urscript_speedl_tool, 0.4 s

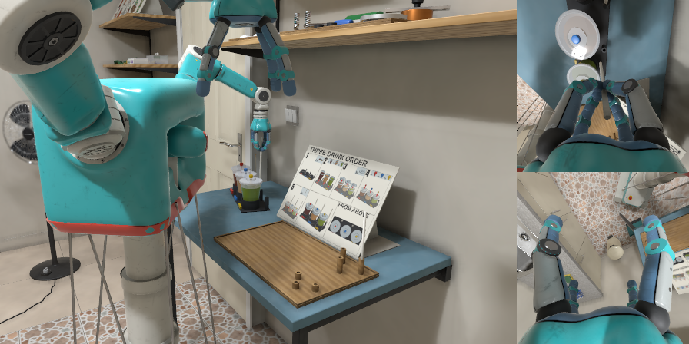R -20 22 531, 0 100 0, 62 0 78, 126, tips 0 -73 123, 72 0 123, 0 72 123, -72 0 123. L 12 318 1574, 0 100 0, 50 0 86, 0, tips 0 8 122, 7 0 121, 0 -5 120, -7 0 121. Base. Camera 549, 0 25 97, 100 0 0

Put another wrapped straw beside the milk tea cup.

speedl(in_tool([0.000, 0.000, 0.000, 0.00, 0.00, 0.00]), a=5) # right
rq_move(0) # right
set_thumb([0.000, 0.000, 0.000]) # right
set_index([0.000, 0.000, 0.000]) # right
set_middle([0.000, 0.000, 0.000]) # right
set_ring([0.000, 0.000, 0.000]) # right
speedl(in_tool([0.004, 0.003, 0.050, 0.00, 0.00, 0.00]), a=5) # left
rq_move(255) # left
set_thumb([0.000, 0.000, 0.000]) # left
set_index([0.000, 0.000, 0.000]) # left
set_middle([0.000, 0.000, 0.000]) # left
set_ring([0.000, 0.000, 0.000]) # left
set_base([0.000, 0.000, 0.000])
